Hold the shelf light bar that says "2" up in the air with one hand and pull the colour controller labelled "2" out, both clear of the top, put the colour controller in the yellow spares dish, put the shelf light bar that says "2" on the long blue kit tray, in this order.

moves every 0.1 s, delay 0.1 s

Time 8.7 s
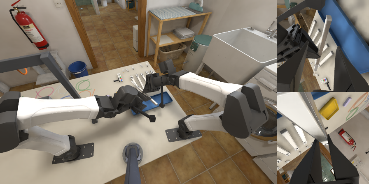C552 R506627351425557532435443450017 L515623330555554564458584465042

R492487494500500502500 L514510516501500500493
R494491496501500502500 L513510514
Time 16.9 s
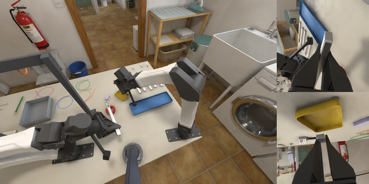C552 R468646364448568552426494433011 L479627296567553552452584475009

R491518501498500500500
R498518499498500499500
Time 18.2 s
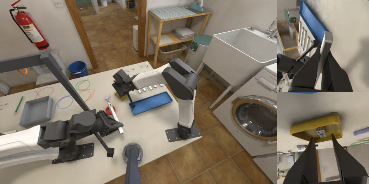C552 R466650364449570550425492434031 L482628300566554553453584473009

R530456499492502512500 L537495536501495498500
R536459498490502513503 L538496536500495498500
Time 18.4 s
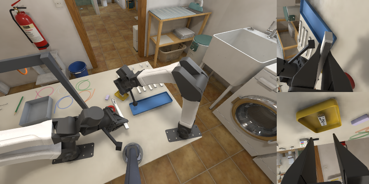C552 R472640364443568546426482435036 L490628308563554556454584472009

R541464494489502513500 L538498536500495499500
R541469489489502513500 L538498535501495499500
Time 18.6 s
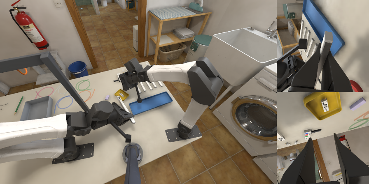C552 R480632364437565543427471438039 L498628315562554557455584470009

R542473483489502513500 L539498535501495499500
R542477479490502512500 L538497536500495499500
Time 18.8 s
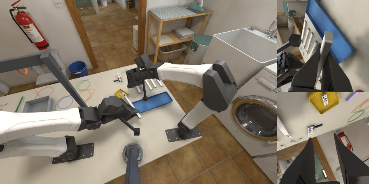C552 R488626361432562539429460442039 L505628321560553560456584469009

R543480477490502512500 L537497537500494499500
R540484477491502511500 L534497534501495499500
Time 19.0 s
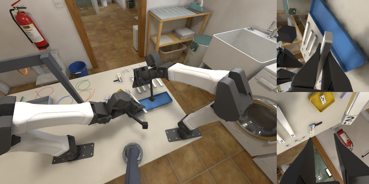C552 R497622357428559536432451445039 L512627328558554561457584467009

R532488480493501508500 L528498528501496500500
R523493484495501506500 L520499521501497500500
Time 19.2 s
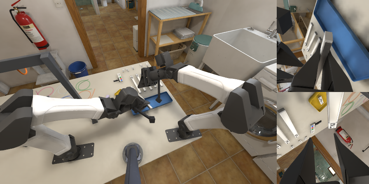C552 R503619354425557535434445448039 L517627333557553563458584467009

R513496491 L511499513
R505499495 L505498506500499499500
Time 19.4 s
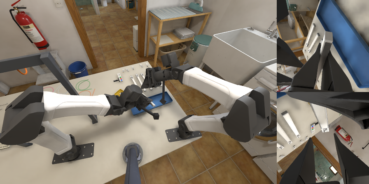C552 R507618351424555533436442450039 L520628336555554564458584466009

L502497503
hold
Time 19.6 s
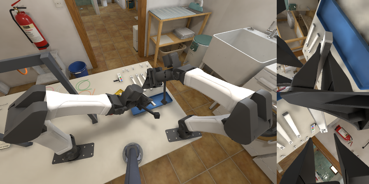C552 R507618351423555533436441450039 L521628336555554564458584466009

R500501499
R497507496498501500500
R494512494498503500500
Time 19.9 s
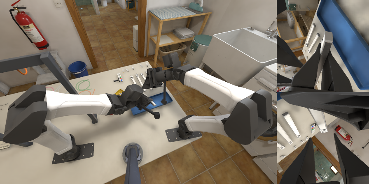C552 R507618351423555533436441450039 L521628336555554564458584466009

R492514494
R493512495
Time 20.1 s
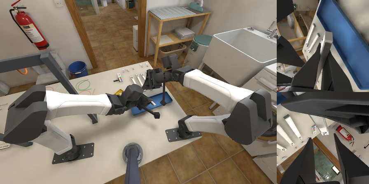C552 R506620350424556534435440452039 L521628336555554564458584466009

R494509496500501500500
R495508496
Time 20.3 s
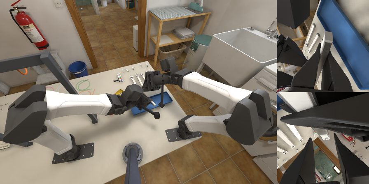C552 R504623349424556534435440453039 L521628336555554564458584466009

R497505497
R499503499
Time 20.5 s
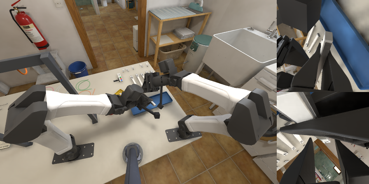C552 R503624348424556534435440454039 L521628336555554564458584466009

hold
R500500500500500500461
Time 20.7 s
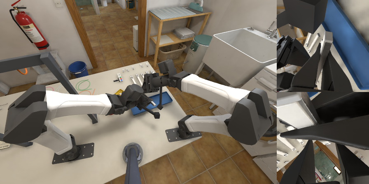C552 R503625348425556534435440454039 L521628336555554564458584466009

hold
R499501499
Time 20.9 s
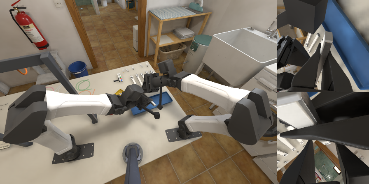C552 R503625348425556534435440454021 L521628336555554564458584466009

hold
hold
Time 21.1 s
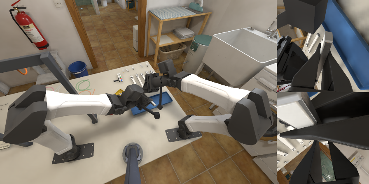C552 R503625348424556534435440454017 L521628336555554564458584466009

hold
L501497502501499499531
hold
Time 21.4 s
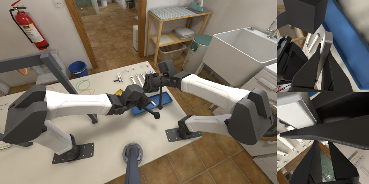C552 R503625348424556534435440454017 L521628336555554564458584466020

hold
hold
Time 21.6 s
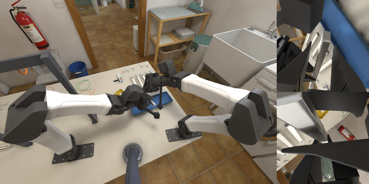C552 R503624348425556535435440454017 L520628336555554564457584465040

R503502501500498500500 L500492499
R509504505502494499500 L494487492
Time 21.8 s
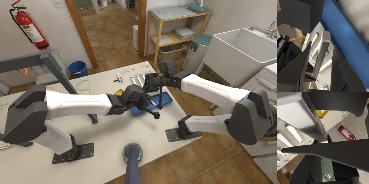C552 R504625348424556534435440453017 L520628336555554564457584466040

R515506509505490498500 L486483486501499498507
R519506513507486498500 L478484481501499500500
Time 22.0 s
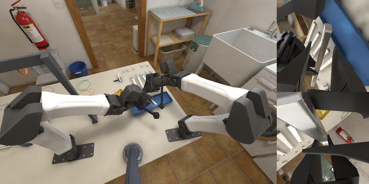C552 R505626349424556532436442449017 L519625334555553564459584466040

R517504513509484498500 L472489482501497501524
R511503509510483498500 L467495487502495502500
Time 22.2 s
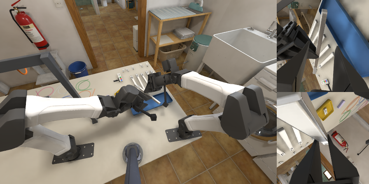C552 R510628352421556525442447438017 L513621330554552566459585466066

R506504503510482498500 L467499491503494502509
R502506499509482498500 L472500494503495502500
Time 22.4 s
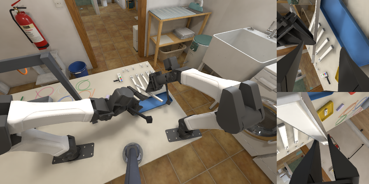C552 R512629353420556520450453428017 L506621328551551569459585466075

R500507497509483498500 L482499496502497501500
R500507496509483498500
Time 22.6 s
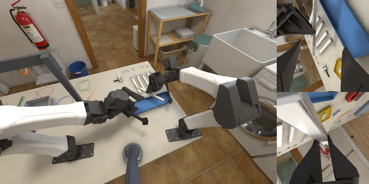C552 R512631352419557513458458419017 L503621327549551571460585467075

R500507497509483498500
R500507497509482498500
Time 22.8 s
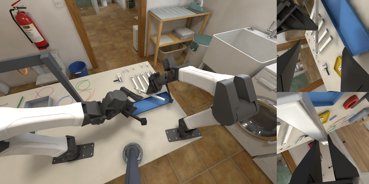C552 R512633351419558507467464413017 L502621327549550571460585467075

R499507497509482497500
R499507496509482497500
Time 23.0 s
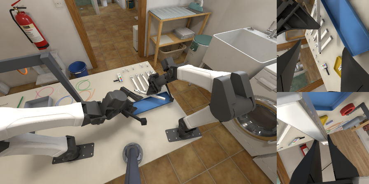C552 R512634351419559503474469409017 L502621327549550571460585467075

R499507495509482498500
R500507495509482498500
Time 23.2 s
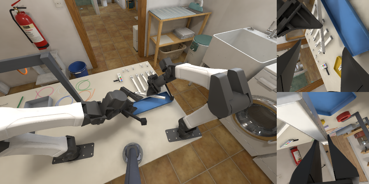C552 R512636350421561495488477404017 L502621327549550571460585467075

R500508495509482498500
R499508496509483498500
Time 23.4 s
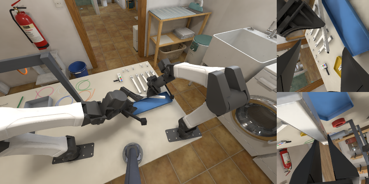C552 R513638349422562491496481402017 L502621327549550571460585467075

R499509496509483497500
R500509496509482497500
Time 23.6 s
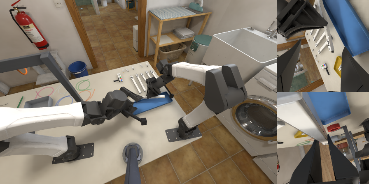C552 R512640348426565484511489401017 L502621327549550571460585467075

R501509496509483497500
R501509496509484498500
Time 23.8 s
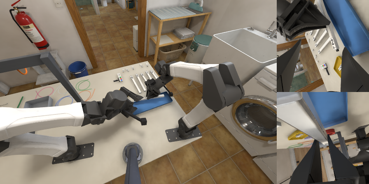C552 R513642347428567481520493402017 L502621327549550571460585467075

R500506498506488499500
R499503499503494499500
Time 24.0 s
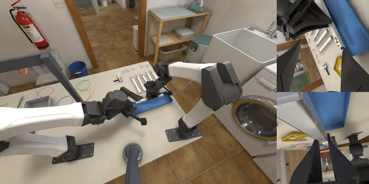C552 R513644346432569477531499405017 L502621327549551571460585467075

hold
hold
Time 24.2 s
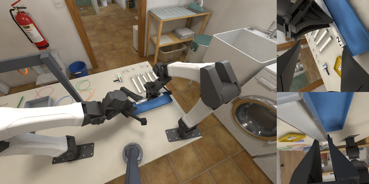C552 R513644346433570476532499405017 L502621327549551571460585467075

hold
R500511496
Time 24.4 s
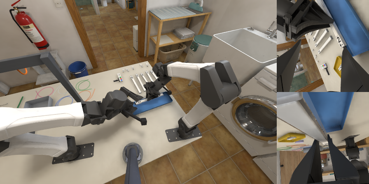C552 R513644346433570476532499405017 L502621327549551571460585467075

R499521492499499499500
R500526491
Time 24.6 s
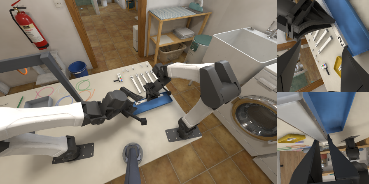C552 R513648344433570476532498405017 L502621327549551571460585467075

R499521495
R499516497
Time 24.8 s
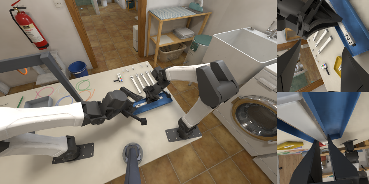C552 R513652343433570475533498406017 L502621327549551571460585467075

R499513499500500500516
R500509499
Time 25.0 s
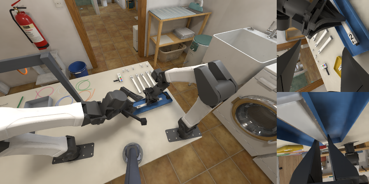C552 R512655343433570475533498406017 L502621327549551571460585467075

hold
hold
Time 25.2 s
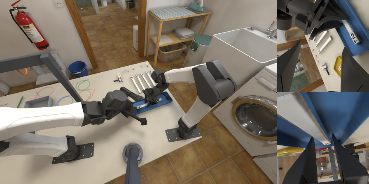C552 R512655343433570475533498406033 L502621327549551571460585467075

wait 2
R501492499
R501482499500501500509
